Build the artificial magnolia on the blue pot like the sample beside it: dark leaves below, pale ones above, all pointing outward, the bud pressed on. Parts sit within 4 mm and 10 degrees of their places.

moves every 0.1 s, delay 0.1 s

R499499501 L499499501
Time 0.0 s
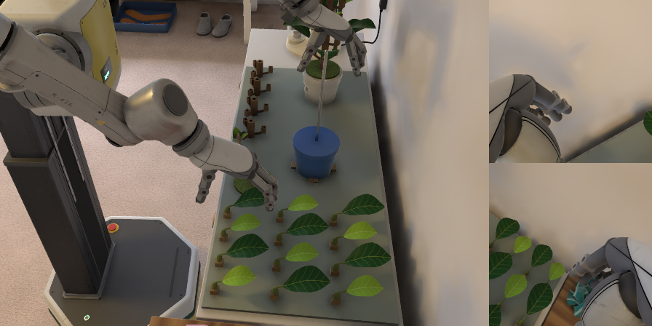C543 R494662401500600500600500497104t509490633i525612635m507613635r489613631e397559392 L546648484500600500400500503104t509510633i525388635m506387635r489387631e501602571

B498505501
B492515503
B487526506
B486528506
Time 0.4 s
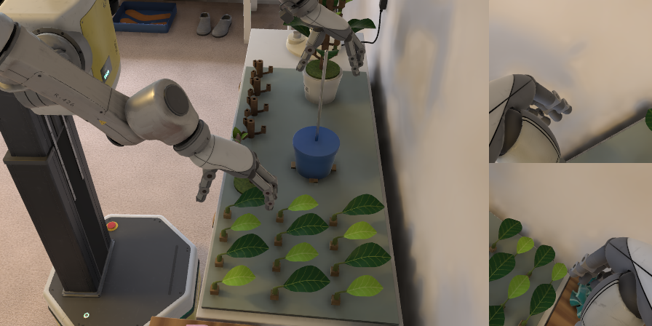C543 R494663404499600501600501497104t509490633i525612635m507613635r489613631e397559394 L545649487499600501400499503104t509510633i525388635m506387635r489387631e500602573

B490519504
hold
hold
hold
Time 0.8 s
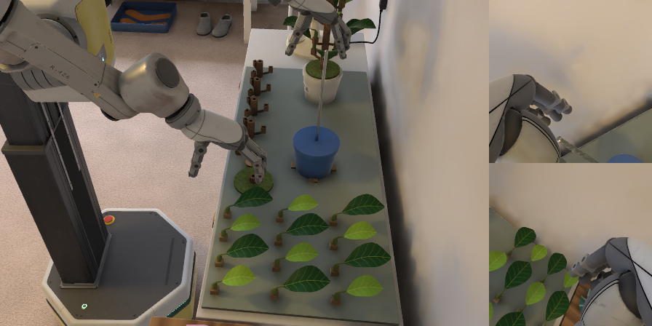C543 R490660416500600499600500498104t509490633i525612635m507613635r489613631e394559403 L540648499500600499400500502104t509510633i525388635m506387635r489387631e495602583

hold
hold
hold
hold
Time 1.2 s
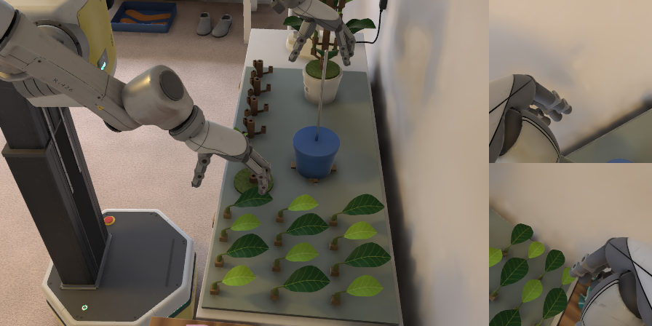C543 R491662413500600500600500498104t509490633i525612635m507613635r489613631e394559402 L542648496500600500400500502104t509510633i525388635m506387635r489387631e496602582

hold
hold
R499500499
hold
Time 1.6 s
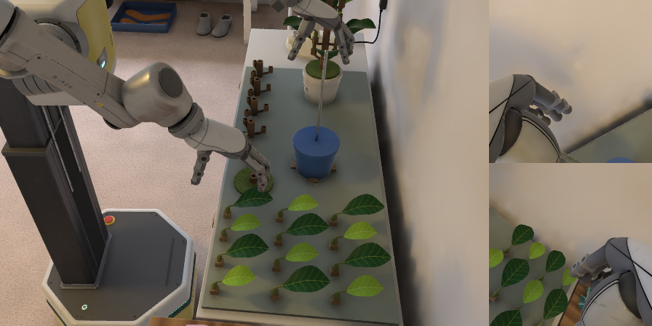C543 R491662413500600500600500498104t509490633i525612635m507613635r489613631e394559402 L542649496500600500400500502104t509510633i525388635m506387635r489387631e495602582

Li498500500m499509500r500503500
Li496500500m499532493r499526500
R499499501 Li493500500m499556471r499558481
Li494500500m501550453r500562454
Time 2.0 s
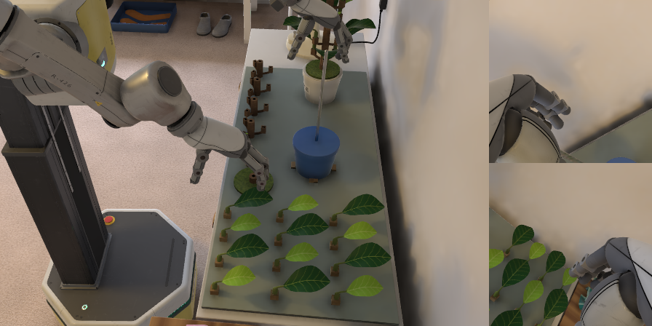C543 R491661414500600500600500498104t509490633i525612635m507613635r489613631e394559402 L541648497500600500400500502088t509510633i520388635m504424625r487419629e495602582

Lm503529456r501537447
Lr501512465
Lm500502491r501502487
Li499500500r501500493
